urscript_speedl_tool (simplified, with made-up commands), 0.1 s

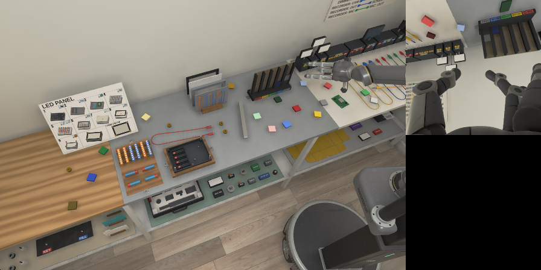R 655 1034 1081, -24 61 75, -97 -15 -19, 55, tips 0 -41 176, 30 124 157, 0 38 178, -30 118 163. Base. Camera 1334, 0 84 54, 100 0 0

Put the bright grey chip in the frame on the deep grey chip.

speedl(in_tool([0.018, -0.059, 0.008, 0.06, 0.24, -0.02]), a=5)
rq_move(162)
set_thumb([0.000, 0.000, 0.000])
set_index([0.000, 0.000, 0.000])
set_middle([0.000, 0.000, 0.000])
set_ring([0.000, -0.009, 0.008])
set_base([0.000, 0.000, 0.00])
